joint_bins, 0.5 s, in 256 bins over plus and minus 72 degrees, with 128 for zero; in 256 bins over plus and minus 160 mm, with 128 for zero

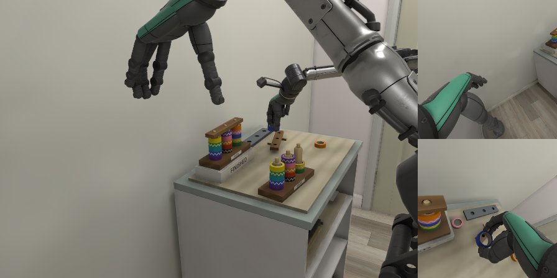R joints 76 52 -79 100 40 -89 102, 567 -272 129, 9 7 -99, 62 -78 0, 34, tips 16 20 124, 23 70 125, 6 69 125, -10 41 57, -21 41 52. L joints 13 87 34 108 89 -95 16, 406 437 422, 0 0 -100, -100 0 0, 96, tips 15 12 123, 21 -106 124, 4 -106 125, -13 -107 122, -28 -104 102. Torso joints 277. Base. Camera 105 811 532, 53 -77 -36, -83 -55 -5

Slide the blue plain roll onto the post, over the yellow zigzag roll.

129 147 128 167 135 147 97 53 127 128 128 128 128 128 128 128 128 127 129 127 128 129 127 128 129 128 128 129 128 128 255 128 128 128 128 128 128 128 128 128 128 128 128 128 128 128 126 128 128 128
